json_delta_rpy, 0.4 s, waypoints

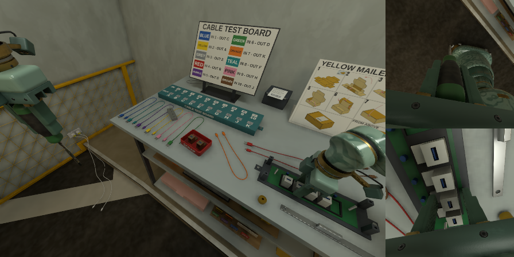R 400 -322 30, 6 8 -100, -85 53 -1, 40. L 382 322 271, 0 0 -100, -2 -100 0, 29. Base. Camera 171 4 475, 74 4 -68, 5 -100 0

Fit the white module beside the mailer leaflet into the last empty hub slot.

{"right": {"position": {"x": 0.0, "y": 0.1, "z": 51.0}, "rotation": {"roll": 0.1, "pitch": 0.1, "yaw": 0.0}}, "left": {"position": {"x": 0.1, "y": 0.0, "z": 0.3}, "grip": 0.17}, "base": {"forward": -0.2, "left": 0.0, "turn_left": 0.0}}
